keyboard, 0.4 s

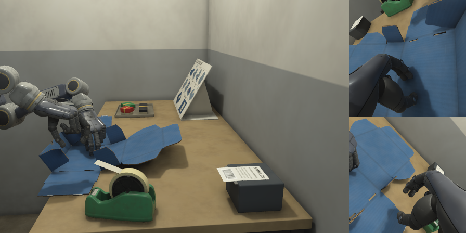R -293 296 811, 18 98 3, 94 -18 29, 40, tips 15 19 124, 24 74 126, 6 74 125, -10 40 66, -21 39 59. L -303 406 1010, 1 100 -1, -61 1 80, 32, tips 16 -24 123, 24 -69 125, 6 -74 124, -10 -41 64, -21 -39 58. Base. Camera 422, 0 27 96, 100 1 0

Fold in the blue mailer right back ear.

R> d7 f3 w11 k4 q14 l3 L> z6
